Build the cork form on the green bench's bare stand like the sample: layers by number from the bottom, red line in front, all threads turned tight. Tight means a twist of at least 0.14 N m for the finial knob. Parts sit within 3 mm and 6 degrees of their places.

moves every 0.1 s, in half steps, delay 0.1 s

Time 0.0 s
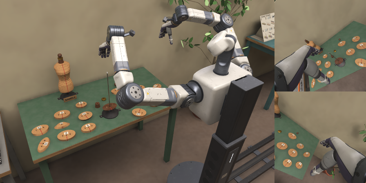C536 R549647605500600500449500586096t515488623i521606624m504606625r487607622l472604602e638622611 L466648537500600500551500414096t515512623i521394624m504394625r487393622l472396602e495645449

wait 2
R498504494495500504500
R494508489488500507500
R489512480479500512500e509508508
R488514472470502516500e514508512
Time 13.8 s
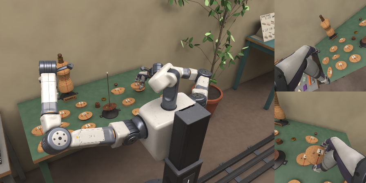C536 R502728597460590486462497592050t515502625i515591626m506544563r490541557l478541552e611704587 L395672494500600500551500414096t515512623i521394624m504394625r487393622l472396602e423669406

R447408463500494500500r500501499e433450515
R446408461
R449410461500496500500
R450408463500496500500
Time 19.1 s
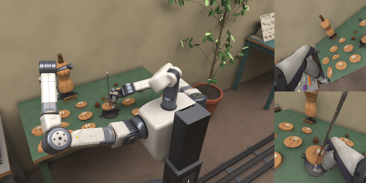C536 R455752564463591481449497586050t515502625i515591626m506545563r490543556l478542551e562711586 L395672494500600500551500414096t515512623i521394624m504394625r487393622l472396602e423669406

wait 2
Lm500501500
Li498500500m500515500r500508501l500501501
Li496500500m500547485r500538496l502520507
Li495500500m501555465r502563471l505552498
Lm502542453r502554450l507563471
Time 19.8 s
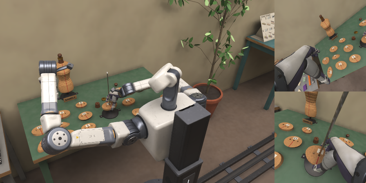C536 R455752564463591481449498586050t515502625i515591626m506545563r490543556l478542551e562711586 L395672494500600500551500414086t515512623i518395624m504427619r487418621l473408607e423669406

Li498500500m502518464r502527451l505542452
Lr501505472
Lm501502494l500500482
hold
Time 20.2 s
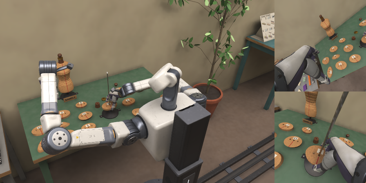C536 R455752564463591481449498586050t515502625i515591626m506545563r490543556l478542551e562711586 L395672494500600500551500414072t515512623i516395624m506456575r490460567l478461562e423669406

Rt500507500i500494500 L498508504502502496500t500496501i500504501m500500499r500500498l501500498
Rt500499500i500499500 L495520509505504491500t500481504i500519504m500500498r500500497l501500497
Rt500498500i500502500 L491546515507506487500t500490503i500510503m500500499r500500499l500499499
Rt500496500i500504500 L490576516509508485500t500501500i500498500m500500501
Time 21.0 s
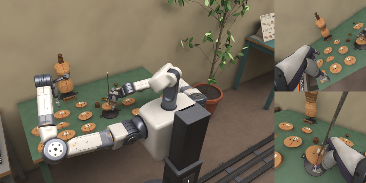C536 R456750564463591481449498586059t515496625i515597626m506544564r490543557l478542552e563710586 L393698499516598508545500411064t515507624i516401626m506457574r490460566l478461560e417695407

R539456523t500498500i500502500m500498508r500499504l501497504 L494610512507506489500e494632525
R559460535m500500506r501496505l501498504 L496612514506506488500e506616518
R570468547i500501500m500501504r500497504l501499503 L496610514506506488500e516596510
R569476555500496500500m500501503r500499504l500500502 L496612514506506488500
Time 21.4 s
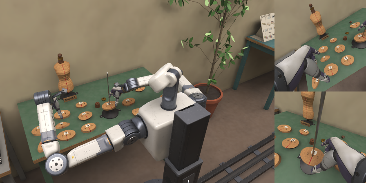C536 R465742569463591481449497586061t515494625i515599626m506543572r490540562l479539557e575706589 L392717502524596512541501409064t515508624i516401626m506457574r490460566l478461560e417720411

R557484552r500500502l500500502 L494610512506504488500
R541488542500496500500r500500502 L493614513506504488500
R523494525500496500500r500500501 L493610513506506488500
R510498513 L491604512504506489500
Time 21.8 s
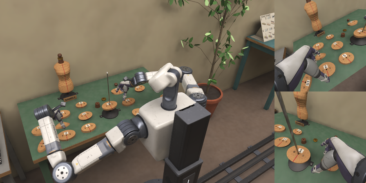C536 R475739579463591480447497585062t515494625i515599626m506543574r490540565l478539559e587705590 L392740505532593515538501408064t515508624i516401626m506457574r490460566l478461560e422735413

L495586509503504490500
L498564507502502493500
L499540506502502496500
hold
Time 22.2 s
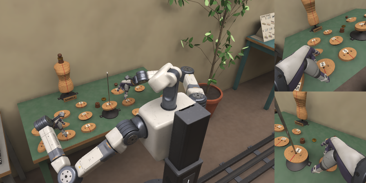C536 R476739580463591480446497584062t515494625i515599626m506543574r490540566l478539559e588705590 L391756506539591516536501407064t515508624i516401626m506457574r490460566l478461560e425741414

L498502501
hold
hold
L500518500
L500536500
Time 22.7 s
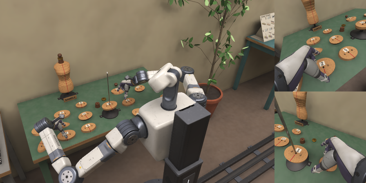C536 R476739579463591480446497584062t515494625i515599626m506543574r490540566l478539559e588705590 L391757507539591516535501406064t515508624i516401626m506457574r490460566l478461560e426742415

L500544500
L500536500
L500528500
L500522500
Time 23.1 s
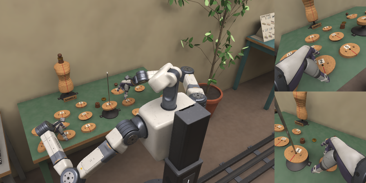C536 R476739579463591480446497584062t515494625i515599626m506543574r490540566l478539559e588705590 L391765507539591516535501406064t515508624i516401626m506457574r490460566l478461560e428745415

hold
L500504500
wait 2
Lt500489500i499509500
hold
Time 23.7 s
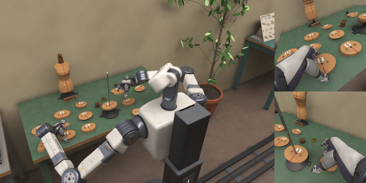C536 R476739579463591480446497584062t515494625i515599626m506543574r490540566l478539559e588705590 L391767507539591516535501406061t515505625i515402626m506457574r490460566l478461560e428746415

Lt500490499i500509499
Lt500502500i500497500
Lt500497502i500503502m500500498r500499498l501500498
Lt500491502i500510502m500500497r500500497
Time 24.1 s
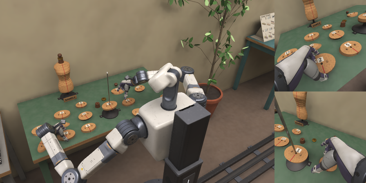C536 R476739579463591480446497584062t515494625i515599626m506543574r490540566l478539559e588705590 L391767507539591516535501406054t515501625i515405626m506457574r490460565l478461559e428746415

L500496500t500484500i501516500m500500497l501500497
L500486500m500500497r500500497
L501470502t501485500m500500497r500500497l501500497
L502452503m500500497
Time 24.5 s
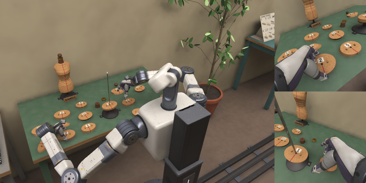C536 R476739579463591480446497584062t515494625i515599626m506543574r490540566l478539559e588705590 L391765507539591516535501406049t515497625i515410626m506456570r490460562l479461556e427745415

L513434513m500500497r500500497l500500498
L530420525500498500500t500486500i500514500m500500497l500500498
L544416539500496500500
L550412544502496499500m500500497r500499498l500499498
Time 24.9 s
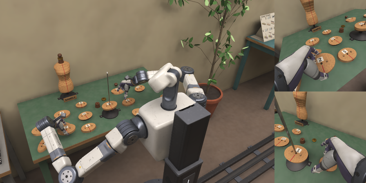C536 R476739579463591480446497584062t515494625i515599626m506543574r490540566l478539559e588705590 L395752510539591516536501407050t515498625i515409626m506456566r490460559l479461554e423739416

L552412546502496499500
L552412546500496500500
L550412547500496500500m500499498r500499499l500499499
L550412547502496499500
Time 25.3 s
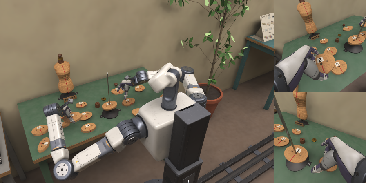C536 R476739579463591480446497584062t515494625i515599626m506543574r490540566l478539559e588705590 L405734520538591517539501408051t515499625i514409625m506456564r490459557l478460552e417730422

L553410547502496499500
L552410546500496500500r499499499l500499499
L552410546500496500500
L553410547502496499500
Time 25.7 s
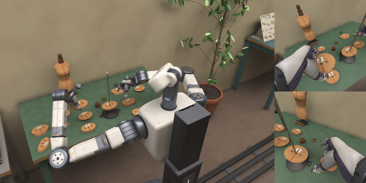C536 R476739579463591480446497584062t515494625i515599626m506543574r490540566l478539559e588705590 L416716529538591518542501409052t515499625i514408625m506455563r490458556l478458551e411724436

L551410549502496499500
L553410547502496499500
L552412546500496500500
L553410547500496500500e498438594
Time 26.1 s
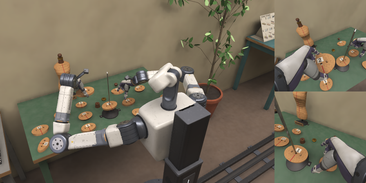C536 R476739579463591480446497584062t515494625i515599626m506543574r490540566l478539559e588705590 L426698539538590520544501410052t515499625i514408625m506455563r490458556l478458551e408716456

L553412547500496500500e501424578
Re503494500 L552412546500496500500e502412560
Re500494500 L554418549502496499500e512418564
L562430556502494499500e519424566
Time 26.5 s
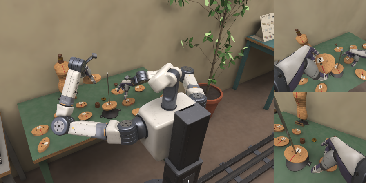C536 R476739579463591480446497584062t515494625i515599626m506543574r490540566l478539559e588704591 L437680548537591520547501412052t515499625i514408625m506455563r490458556l478458551e409700471

L568462561502494499500e519444554
L567496559501494502500
L555520551
L541528536500498500500
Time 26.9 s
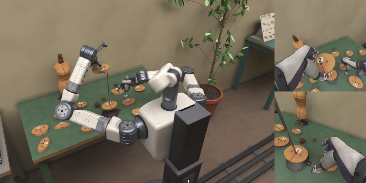C536 R476739580463591480447497584062t515494625i515599626m506543574r490540566l478539559e588705591 L450674560536591522550501414052t515499625i514408625m506455563r490458556l478458551e414692482

L522522521502498499500
L509512508
hold
hold
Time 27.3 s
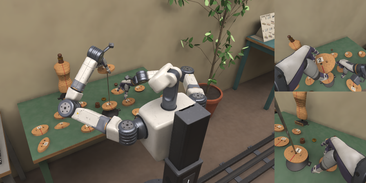C536 R476739579463591480446497584062t515494625i515599626m506543574r490540566l478539559e588705590 L454678564536590523551502414052t515499625i514408625m506455563r490458556l478458551e414694484

hold
L500502500
L503504500
L506508501
L503510500
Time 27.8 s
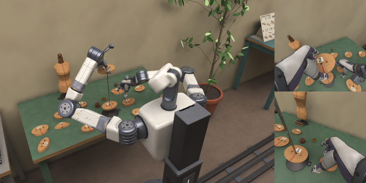C536 R476739579463591480446497584062t515494625i515599626m506543574r490540566l478539559e588705591 L455678564536590523551502414052t515499625i514408625m506455563r490458556l478458551e414694484

L500510500
L500510500
L500510500
L500512500
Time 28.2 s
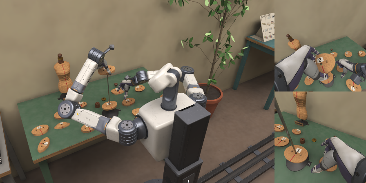C536 R476739579463591480446497584062t515494625i515599626m506543574r490540566l478539559e588705590 L455681564536590523551502414052t515499625i514408625m506455563r490458556l478458551e414696483

L500510500
hold
hold
hold
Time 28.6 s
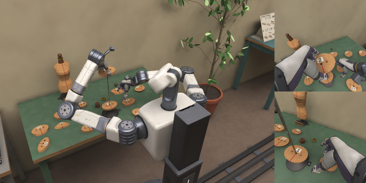C536 R476739579463591480446497584062t515494625i515599626m506543574r490540566l478539559e588705590 L455682564536590523551502414052t515499625i514408625m506455563r490458556l478458551e414696483

L500520500
L500546500
L500574500
L500590500
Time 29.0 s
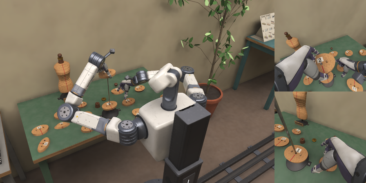C536 R476739579463591480446497584062t515494625i515599626m506543574r490540566l478539559e588705590 L455690564536590523551502414052t515499625i514408625m506455563r490458556l478458551e413702480

L499600498
L500602500e493552462
L500604500
L500604500
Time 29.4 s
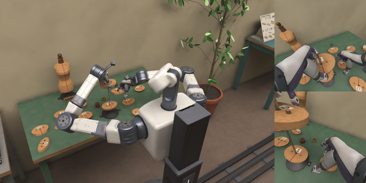C536 R476739579463591480446497584062t515494625i515599626m506543574r490540566l478539559e588704590 L455711564536590523551502414052t515499625i514408625m506455563r490458556l478458551e411713473

L500604500
L500604500
L500600500
L500598500
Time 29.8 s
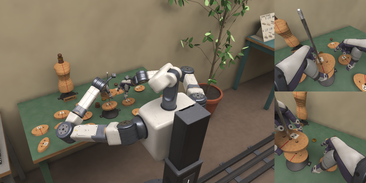C536 R476739579463591480446497584062t515494625i515599626m506543574r490540566l478539559e588704590 L455732564536590523551502414052t515499625i514408625m506455563r490458556l478458551e412724466

L500580500
L502564499
L500540500
L500526500498500501500
